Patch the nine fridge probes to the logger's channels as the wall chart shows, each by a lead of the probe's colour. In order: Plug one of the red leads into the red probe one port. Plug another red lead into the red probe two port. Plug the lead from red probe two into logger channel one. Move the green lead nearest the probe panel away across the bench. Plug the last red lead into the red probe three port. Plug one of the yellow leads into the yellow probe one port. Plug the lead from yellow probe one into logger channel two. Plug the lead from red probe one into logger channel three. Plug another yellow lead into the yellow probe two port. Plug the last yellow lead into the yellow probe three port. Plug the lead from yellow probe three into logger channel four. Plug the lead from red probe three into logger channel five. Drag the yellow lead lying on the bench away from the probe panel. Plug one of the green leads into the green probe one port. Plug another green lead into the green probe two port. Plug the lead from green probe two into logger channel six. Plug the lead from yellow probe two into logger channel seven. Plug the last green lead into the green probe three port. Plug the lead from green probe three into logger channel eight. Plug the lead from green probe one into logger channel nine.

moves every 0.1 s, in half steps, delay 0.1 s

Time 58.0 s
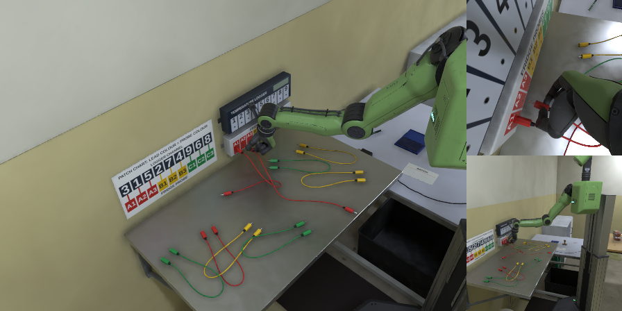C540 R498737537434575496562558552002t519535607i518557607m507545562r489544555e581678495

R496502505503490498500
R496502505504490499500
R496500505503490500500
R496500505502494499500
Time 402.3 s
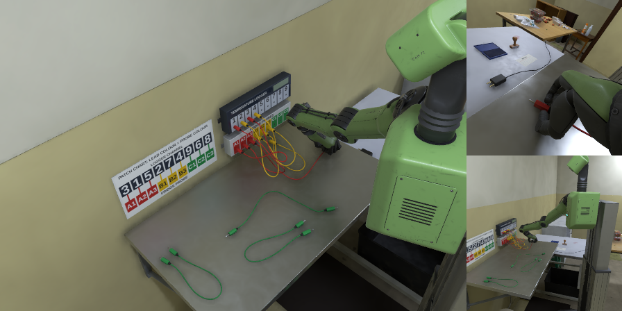C540 R574756555511596524588502452009t517530606i518564608m506544574r490540566e574682496

hold
Rt500505500i500495500
hold
hold
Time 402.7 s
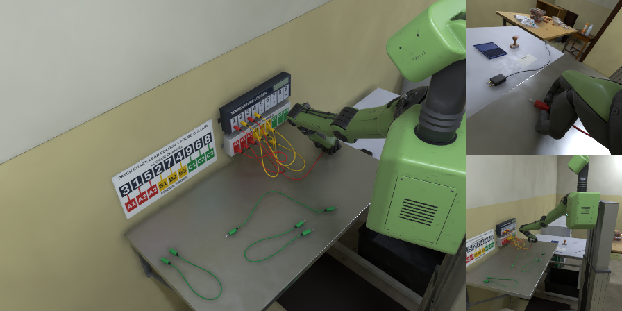C540 R574756555512596524588501452005t517532606i518562608m506544574r490540566e575682496

Rt500499500i500500501
Rt501501498i501497498m500500499r500500499
Rt501505496i502493496m500500497r500500497
Rt501509495i502490494
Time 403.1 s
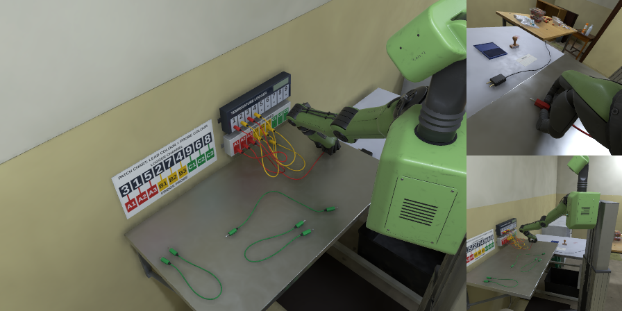C540 R574756555512596524588501452003t518533606i519560607m506544573r490540565e575682496

Rt501507497i501493497m500500497r500500497
Rt500504499i500496499m500500497r500500497
Rt500503500i500497500m500500497
Rm500500497r500500497
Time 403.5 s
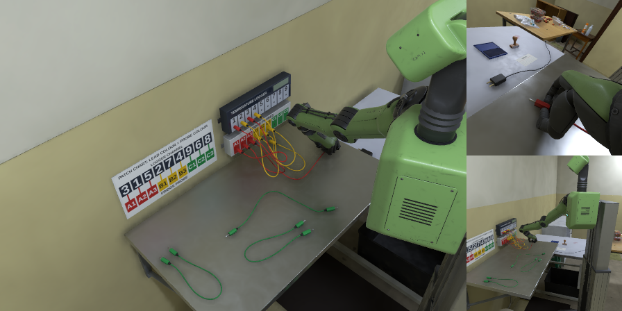C540 R574757555512596524588501452002t518534605i519558607m506544569r490540561e575682496

Rm500500497r500501497
Rm500500497
R500492500t501507497i501493497m500500497r500501498
R499474502498500496500t501510495i502491495m500501498r500501498
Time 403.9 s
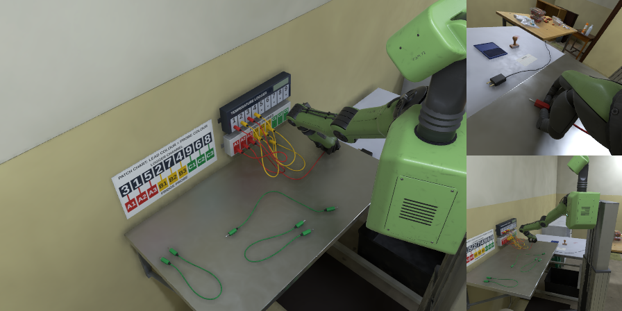C540 R574756555512596524588501452002t518534606i519559608m506544565r490541558e575682496

R500454503497504495500i502490495m500501498
R502442501492508493500t501511495i502489495r500501499
R488432514493502499500
R467422532502488507500
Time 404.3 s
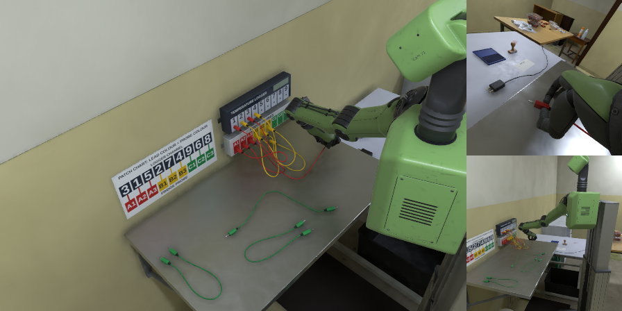C540 R574747556516597520586496449001t517535606i520558608m506545563r490543556e576679498

R448416547515474513500i501490494
R436420548524462518500t502512494i501489493
R430424537529456518500t502514492i501487491
R428424522531454516500t503517491i501485490
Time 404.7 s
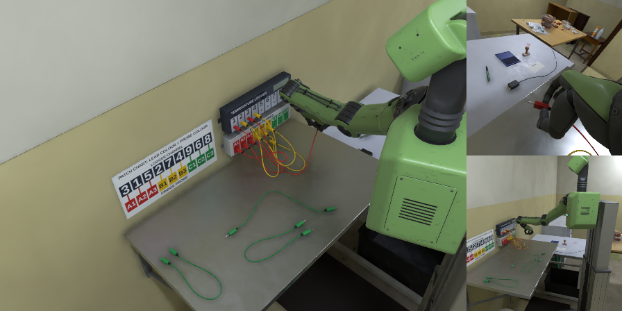C540 R562730566500595533594511469001t517535606i521557608m506545563r490543556e581681498

R428422506529452515500t503519489i501483488
R427420492529450515500t504521488i503481487
R429420475528450514500t504522486i504479485
R431418460529450512500
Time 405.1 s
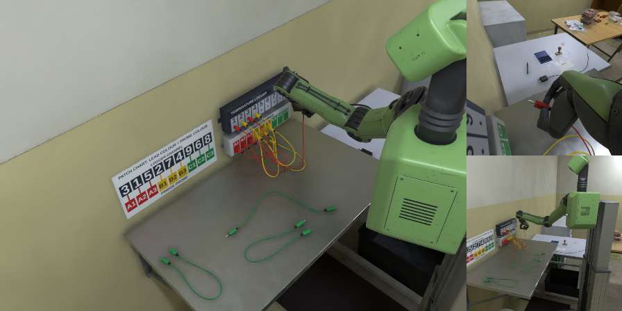C540 R546713567476584548597524507000t517536606i519557607m506545563r490543556e588685496

R437420447528450511500
R445424438526454510500
R455436439522460509500
R469454451516470506500
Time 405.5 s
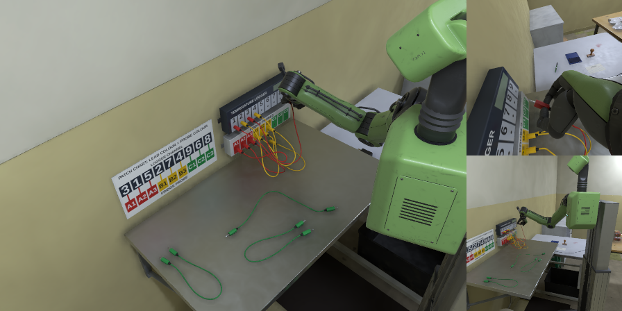C540 R533696555452572550586526544000t518536605i519557607m506545563r490543556e595688494

R480474469509482505500
Rt503520487i504480486r500501499
R495498496t503516491i503484490m500501499
Rt502512494i502488493m500501498r500501498
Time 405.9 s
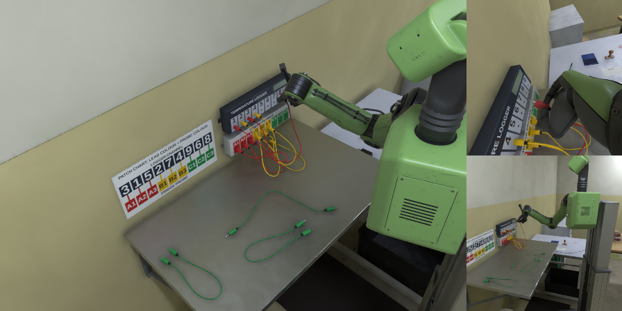C540 R530691550445568549580525555000t518536605i519557607m506545563r490543556e597688493

Rt502509495i502490494r500500499
hold
Rt502510495m500500501r500500501
B500500495
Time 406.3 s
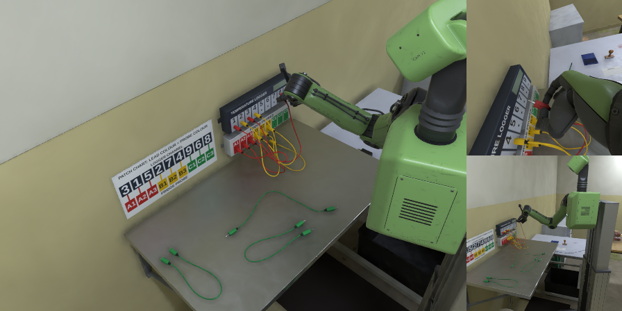C540 R530691550445568549580526555002t518535606i520557608m506546561r490544554e597688493

B500500481
R502500501 B500500462
B500500447
R504500501500500500500 B500500441
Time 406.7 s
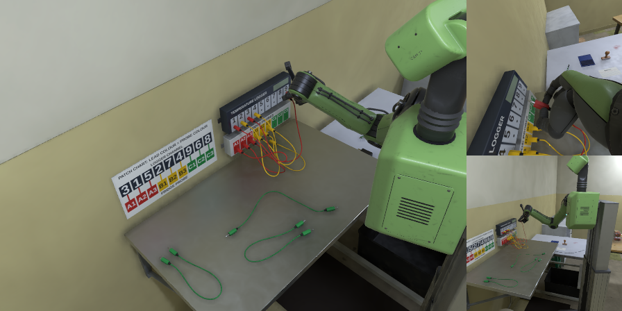C540 R541691554449568553584525549001t518535606i520557608m506546562r490544555e607688492

R503500500 B500500443
B500500452
B500500468
hold
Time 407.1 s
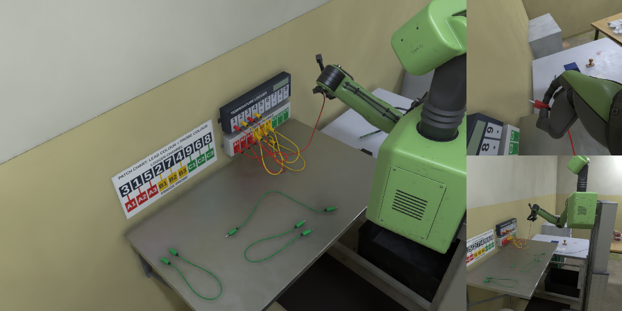C540 R569691560457568560590525535001t518535606i520557608m506546562r490544555e622688489

R496498500
hold
R498500499
hold
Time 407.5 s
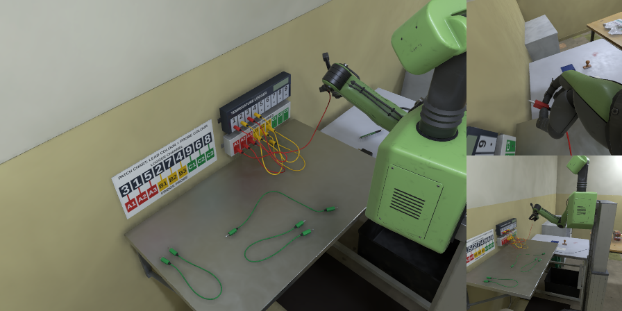C540 R570691560458568560590525534001t518535606i520557608m506546562r490544555e621688489

hold
hold
hold
R483506493496492498500
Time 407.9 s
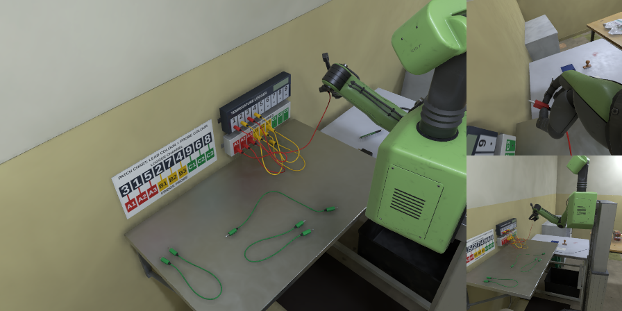C540 R570691560458568560590526534001t518535606i520557608m506546562r490544555e622688489

R465514486491482495500
R442520476487470491500
R426524470485462490500
R413524463485456490500
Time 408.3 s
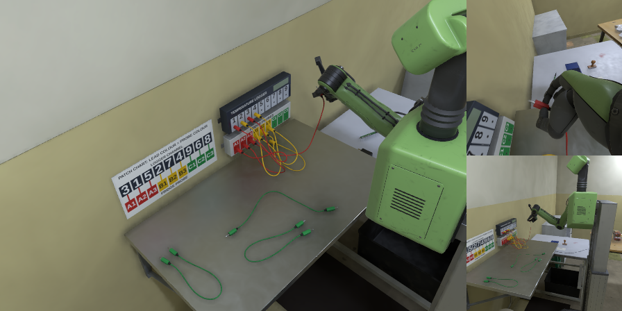C540 R559695555451575545584524549001t518535606i520557608m506546562r490544555e614692487

R409524459483454489500
R404522458481452488500
R405526461477456488500t503511495i501488492m500499500r500499500
R418536475468474488500t503510496i501489493
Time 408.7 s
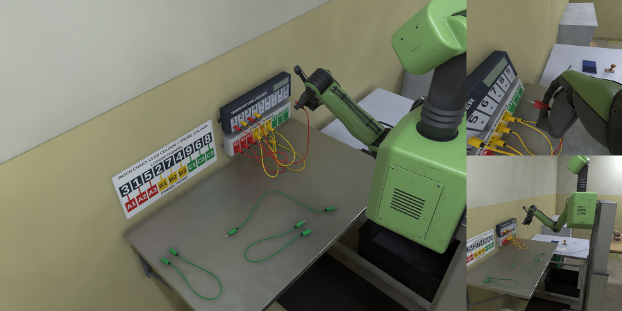C540 R540701546448584517566526571001t519535606i519557608m506546562r490544555e597696483

R433542490460490486500i501490494
R445540509461500488500t501512495i501489493
R452532522468504492500t502514493i500486490
R463522528480504496500t502516491i503485490
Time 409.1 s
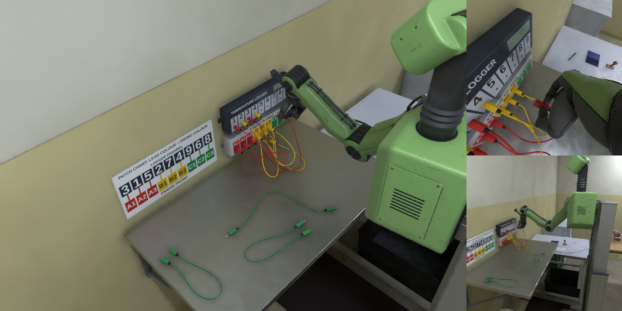C540 R527709546455589493566539564001t520535606i518557607m506545562r490543555e580688485

R472514528491502500500t502519490i504483489
R478508525496502503500t502521488i504481487
R482504522t502522487i505479485
R489502512499500502500t502520488i505480486
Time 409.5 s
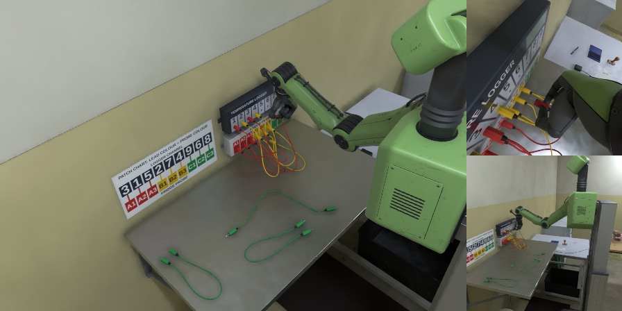C540 R522711551455588488567542561000t520536606i519557608m506545562r490543555e574682488

Rt501516492i503484489m500501499r500501499
R500500500t501511495i503487492
Rt500509496i502489493
hold
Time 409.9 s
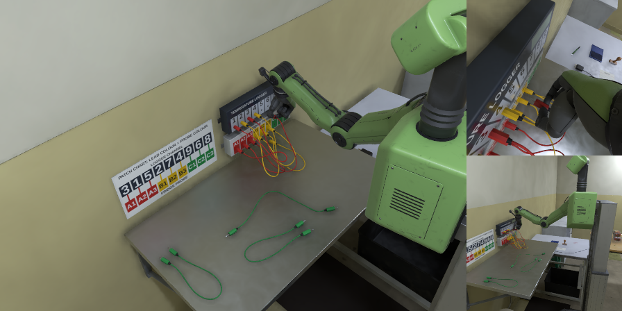C540 R521711551454588488567543561001t520535606i518557608m506546561r490544555e573682488

R496500507500498500500m500499501r500500501
R491500513500496500500
R486498518500494500500
R485500515500494500500
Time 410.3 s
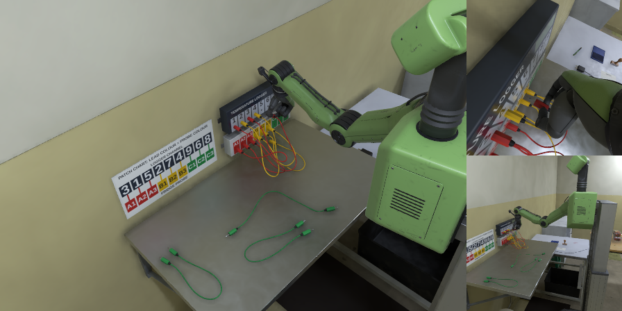C540 R520711554455588487565543563001t520535606i518557608m506545562r490544555e572679490

R486500513499496502500
R487500511502496501500
R490498511502496501500
R494498508500498500500
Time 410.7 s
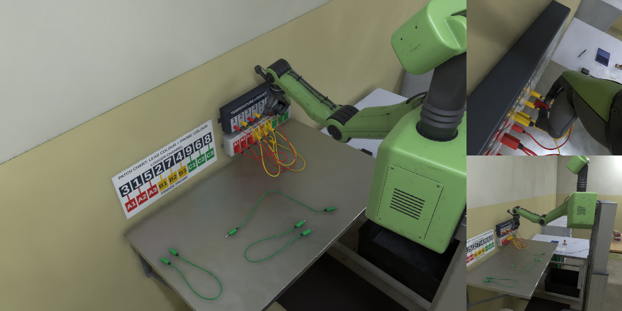C540 R517712556454588485563543565001t520535606i518557608m506545562r490544556e569676491

R494498506
R495502504
R495500504
R495498504500500500500t501512494i503487492r500499500
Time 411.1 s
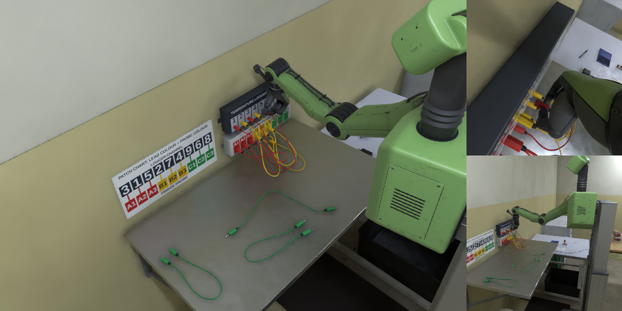C540 R516712557454588485562544565001t519535606i518557608m506545562r490544556e569674491

Rt501515492i503485490
Rt502517490i504483488
Rt502519489i504482487
R495500502502500501500t503521488i505480485
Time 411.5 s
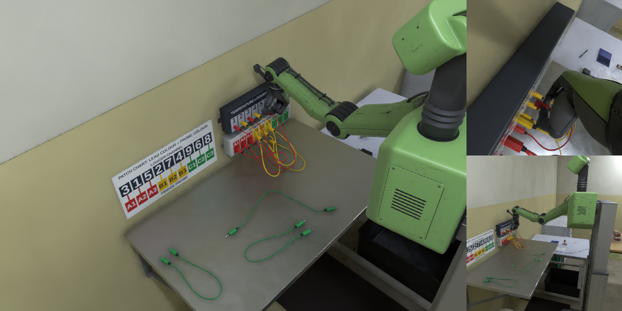C540 R516711557454588484562544564001t519536606i518557608m506545562r490543556e568674492

Rt503522487i505479484
hold
R496500503500500500500
hold
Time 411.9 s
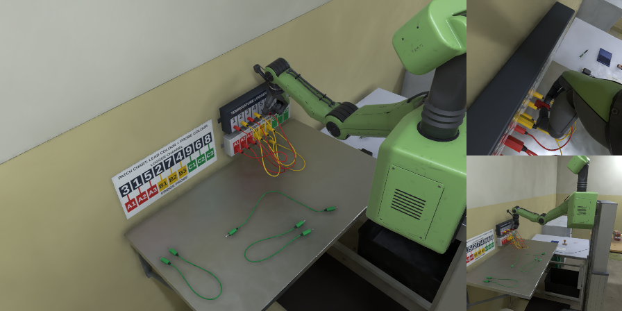C540 R516712557454587485563544564000t519536606i518558608m506545562r490543556e568674491

R500498500
R503498495
R506498492501500498500t502520489i505480485
R506494494t502515492i504483489m500501499r500501499
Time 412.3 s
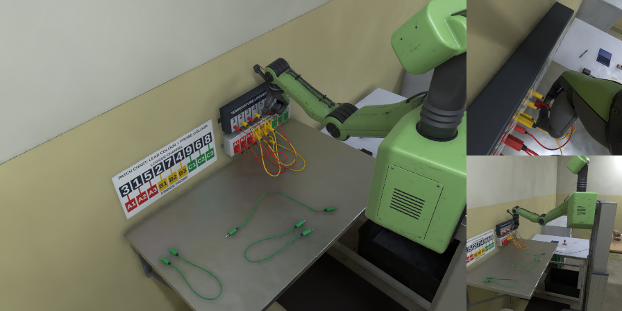C540 R517711557454588485563544565000t519536606i518557607m506545562r490543556e569676491

R503494499t501511495i503487492
R496496503t500509496i502489493
R493500505
R493500505500500500500m500499501r500500501
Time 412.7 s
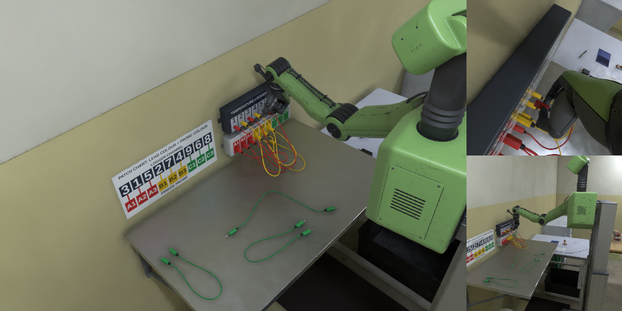C540 R516711557454588485563544565002t518535606i518557608m506546561r490544555e569675491

R495500504
R496498503500500500500
hold
hold
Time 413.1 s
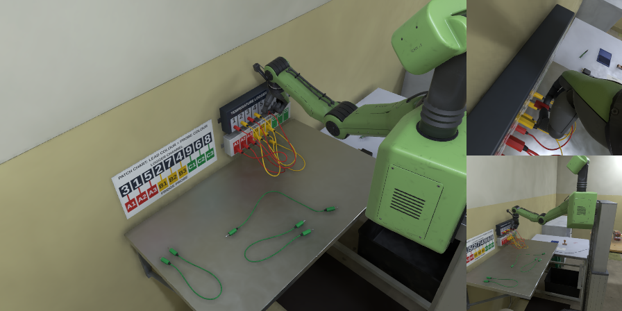C540 R516711558454587485562544564001t518535606i518557608m506545562r490544556e568674492

Rt501511495i503488492r500499500
hold
R499500502502500501500t502515492i504485490
R497502501509502505500t502517491i504483488
R496504500513504509500t502519489i504481486
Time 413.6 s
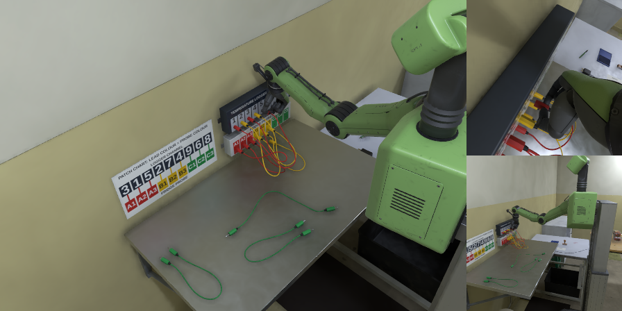C540 R516711558453587486562544565001t518535606i518557608m506545562r490543556e569675491

R493504501511502508500t502521487i505480484
R491502504t502522486i505479483
Rt502521487
R491498504500500500500t503521487
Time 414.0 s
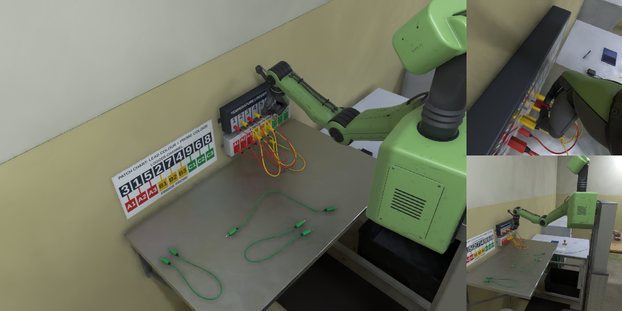C540 R515712558449586492561543567000t518536606i518558608m506545562r490543556e570678490

hold
hold
R496498503500500500500
R496498503
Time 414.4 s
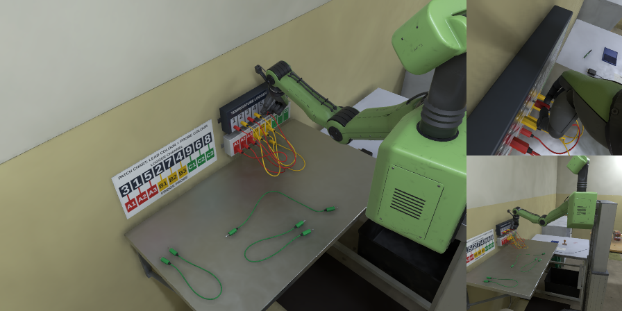C540 R515712559449586492561543566000t518536606i518558608m506545562r490543556e570678490

hold
hold
hold
R495498502
R494498503
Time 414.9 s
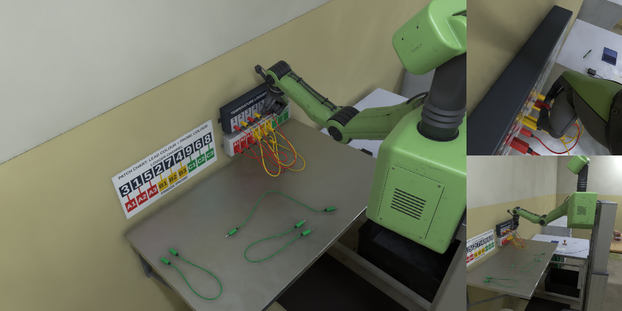C540 R515712559449586492562543566000t518536606i518558608m506545562r490543556e570677490

R490496506
R488496510
R485496510499500502500
R485496512
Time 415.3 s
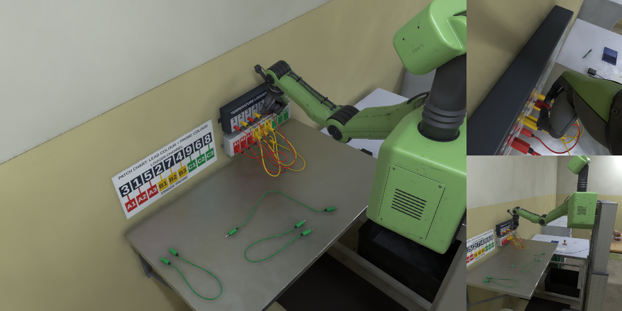C540 R514711559449586491562544566000t518536605i518558608m506545562r490543556e569676491

R483496511
R483498511
R487498507502498501500
Rt503521486i505479485
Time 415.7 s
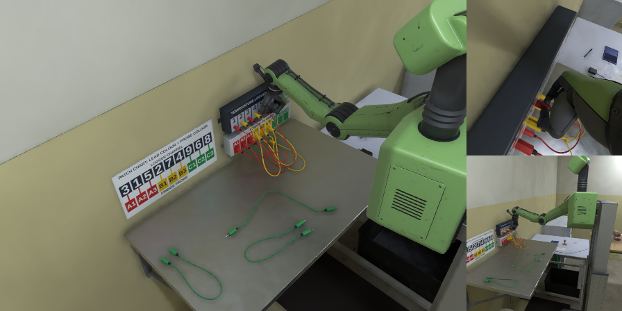C540 R513711560448585491562544565000t517536605i518558608m506545562r490543556e568674491

hold
hold
R495498504
R501500498501498498500
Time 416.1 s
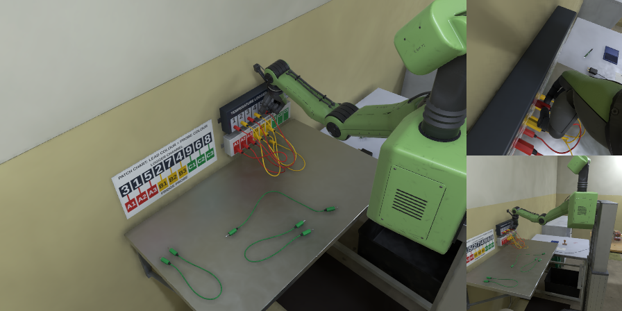C540 R513711560448585491561544565000t517536605i518558608m506545562r490543556e568675491

R502500496
R502500496t502516490i504483489
R502500496500500500500t500506497i501493497
Rt499499500i500501500
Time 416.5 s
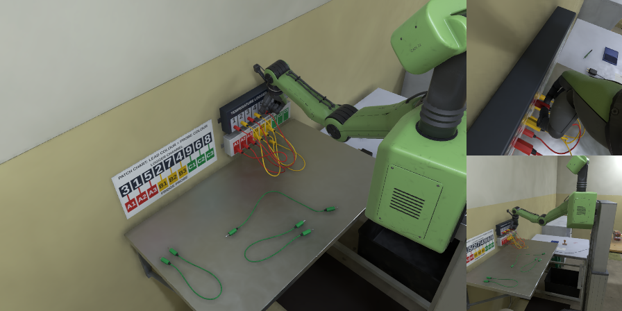C540 R513711560449585491561543566000t518536605i518558608m506545562r490543556e569676491

Rt499498500i500502500
Rt500497500i500503500
Rt500496500i500503500
hold
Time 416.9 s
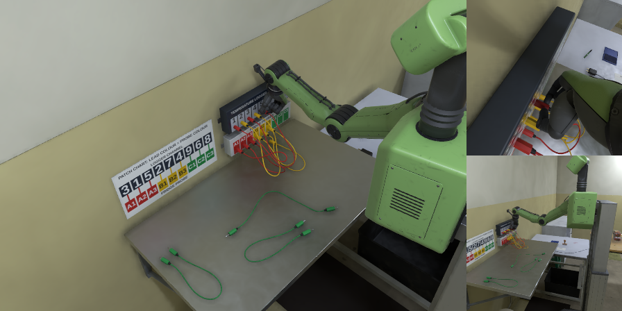C540 R514711559449586491562543566005t518533606i518561608m506545562r490543556e569676490

Ri499502499m500499503r500499502
Rm500499507r500498506
Ri500501500m500499508r500498508
Rm500500506r500498506
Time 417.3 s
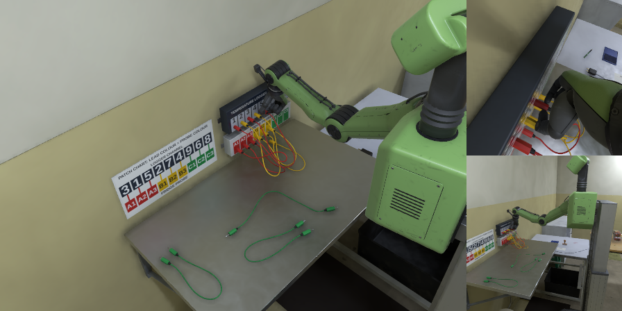C540 R514711559449585491562543566008t518531606i518564607m506544567r490541560e569676490

Rm500500505r500499504
hold
Rr500500502
Rm500500501
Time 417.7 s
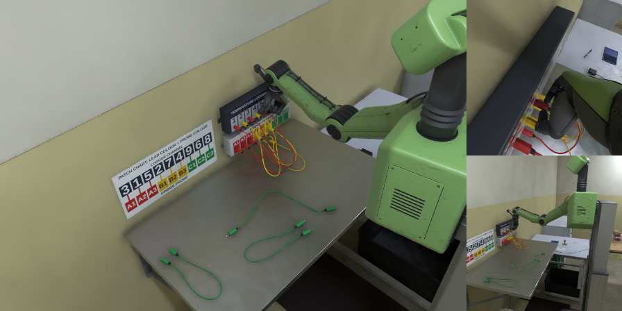C540 R514711559449585491562543566008t518531606i518564608m506543574r490540566e569676490

R498500499
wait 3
R510486498501500498500
R522472496502500496500
R535468489503502495500
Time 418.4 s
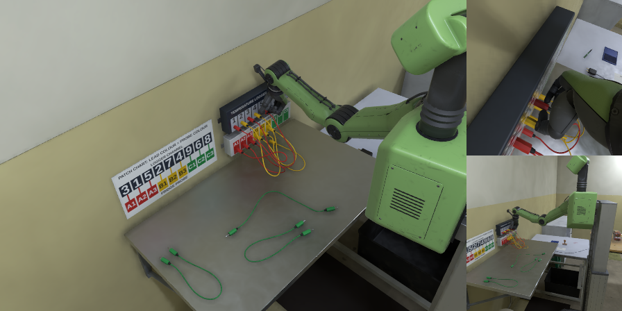C540 R515710559449586492562543566008t518531606i518564608m506543574r490540566e570677491

R543468482503502495500
R564468477507498490500
R585470480514492487500
R600490499523484483500
